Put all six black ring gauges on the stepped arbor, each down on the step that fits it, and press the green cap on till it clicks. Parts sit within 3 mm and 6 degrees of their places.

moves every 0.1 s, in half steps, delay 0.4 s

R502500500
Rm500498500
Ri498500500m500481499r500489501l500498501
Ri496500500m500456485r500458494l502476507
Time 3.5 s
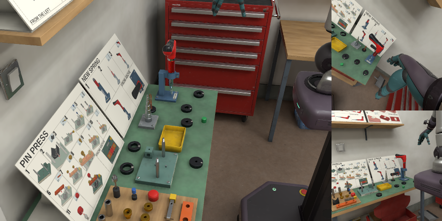C536 R565620583500600500401500515096t515488623i521606624m504606625r487607622l472604602e638544511

Ri495500500m502445462r502437467l506446496
Rm502459456r503449447l507439468
Ri498500500m502482469r502477457l505461455
Rl501488465
Rm500499494r500500496l500500486
Rt500501500i500499500m500500495r500501495l500501493
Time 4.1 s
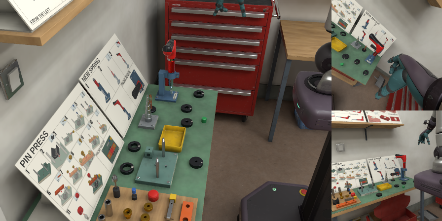C536 R565620583500600500401500515074t515488623i516605624m505548591r489543591l477550598e638544511

R492504491t500512501i500489501
R482514477498502500500t500514501i500488501
R462530456498506502500t500515501i500485501r500500499
R444542439496510503500t500503500i500497500
R432552425495514505500t500507501i500492501m500500499r500500499
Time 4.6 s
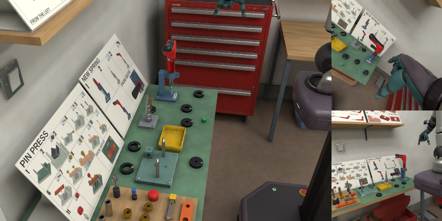C536 R565620583500600500401500515070t515489623i516604624m506543575r490540568l478538561e638544511

R426556418493516505500t500505500i500496500m501500500r500499500
R424558414493516505500t500507500i500494500r500500499
R423558412493516505500t500510500i500492500m500500497r500500497l501501498
R424558414493518505500t500501500i500498500m499500500r500501500l501500500
R426558414493520505500t500498500i500502500r500500501
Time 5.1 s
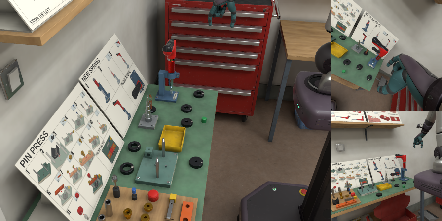C536 R553629570498600497403499523044t515506625i516586626m506544574r490540566l478539559e638544510

R426560414493520505500m500500502
R427560414493520507500l500500501
R427560412493520507500
R427560412491520508500
R427560412491520508500
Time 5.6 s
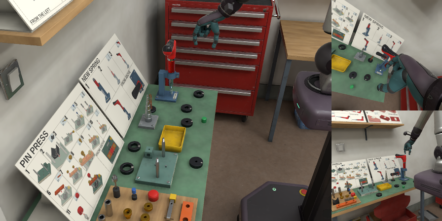C536 R536642551494599492407497536040t515509625i516584626m506543574r490540566l479539559e631545511

R429562413491520508500
R429562413491520508500
R429562413491522506500
R429562413491522506500
R431562413491522508500
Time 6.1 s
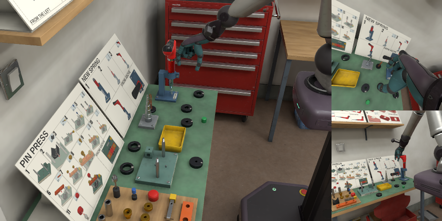C536 R519656532488598487413496550041t515509625i516585626m506544574r490540566l479539560e614549504

R432564415493520507500
R434564414493520507500
R432566415491520506500
R433566412491520508500
R434568414491520508500
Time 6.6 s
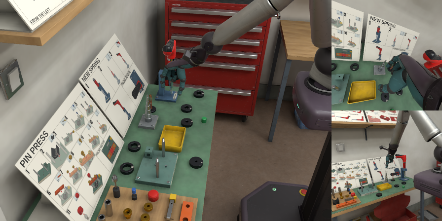C536 R505668514481597483422496562041t515509625i516585626m506544574r490540566l479539560e600559487

R435568412493520507500
R436568414493520505500
R436568414493518505500
R436568414493516505500
R436570414493516505500
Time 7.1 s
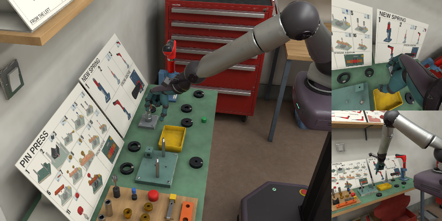C536 R489683495474595481432497573041t515509625i516585626m506544574r490540566l479539560e589580462

R438570416493516505500e492652467
R443572419493514505500e487644486
R453566431495510505500
R464554450496506503500
R478534469
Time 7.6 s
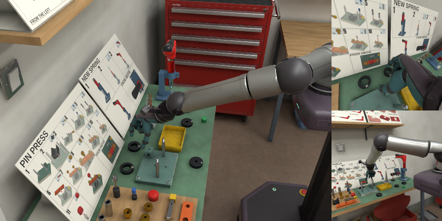C536 R474698476469593480443499582041t515509625i516585626m506544574r490540566l479539560e586611445

R491516485
hold
hold
hold
hold
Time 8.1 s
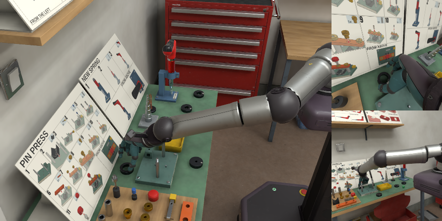C536 R465711463466592479448500585041t515509625i516585626m506544574r490540566l479539560e583636444

hold
R503496504
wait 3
R509506503
R515514503t500505500i500495500m500500499r500500499l500500499
R515522503t500503500i500497500m500500501r501500500l500501500
R509522503t500505500i500495500m500500499r500500499l500500499
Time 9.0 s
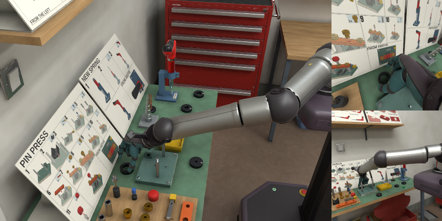C536 R465711464465591479448500585041t515509625i516585626m506544574r490540566l479539560e583636444

R504522501t500500499i500501500m500500501r500500501l500500501
R502518502t500499500
R502510502
R502504502t500499500
hold
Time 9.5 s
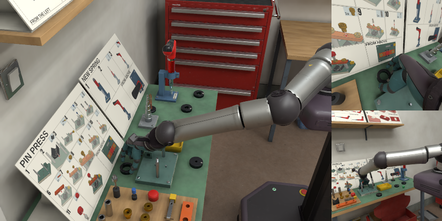C536 R467715464465591479448500585034t515513625i516580626m506544574r490540566l478539559e584638444

Rt500506500i500495500
Rt500502500i500499500l501500499
Rt500507500i500494500m500500498r500500498
Rt500504500i500495500m500500499r500500499
hold
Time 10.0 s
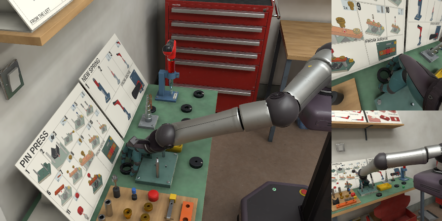C536 R467717464465591479448500585036t515512624i516582626m506544575r490540567l478539560e584639444

Rm500500501
Rt500507499i500492499m500500499r500500499l500500499
Rt501513498i501487498m500500497r500500497l500500497
R503494504t501514497i501486497
R504478511t501516497i502484497m500500497r500500497l501500497
R506458523m500500497r500500497l501501498
R510430543m500500497l501501498
R513412563m500500497r500500497l500500498
R519404580
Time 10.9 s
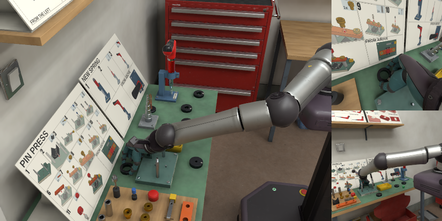C536 R467717464466592479448500585028t515517624i515576625m506544571r490540563l479539556e584638444

R520404590m500500497r500501497l500500498
R523408595
R524412601m500500497
R527420605m500501498r499501499l500501499
R528424609e493412550
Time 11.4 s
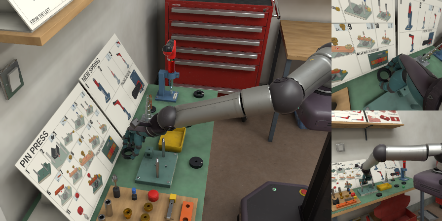C536 R468703473465591479448500585028t515517624i516576625m506544567r491540559l479539554e584624444

R528430611e492416556
R529436615r500501499l500501499e492418567
R532446618e490416581
R534456622
R534474620
